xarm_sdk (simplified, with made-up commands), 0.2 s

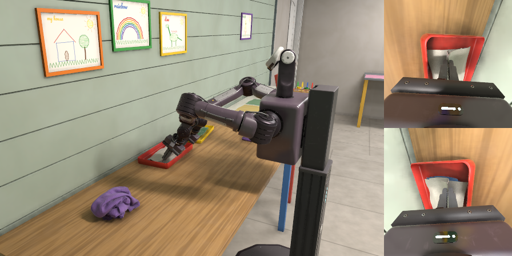R 661 -97 818, 57 7 -82, -81 -10 -57, 3. L 639 97 818, 57 7 -82, 82 10 57, 2. Base. Camera -290 1354 1486, 49 -82 -31, -86 -52 0
right.set_servo_cartesian([661.1, -97.2, 817.5, -145.0, -0.1, -83.3])
right.set_gripper_position(20)
left.set_servo_cartesian([639.2, 96.7, 818.0, 145.2, 0.1, 96.9])
left.set_gripper_position(17)
base.move(0.0, 0.0, 0.0)

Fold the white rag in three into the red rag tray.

right.set_servo_cartesian([660.5, -98.1, 815.8, -145.1, -0.1, -83.4])
right.set_gripper_position(43)
left.set_servo_cartesian([638.9, 96.3, 816.1, 145.2, 0.1, 96.9])
left.set_gripper_position(0)
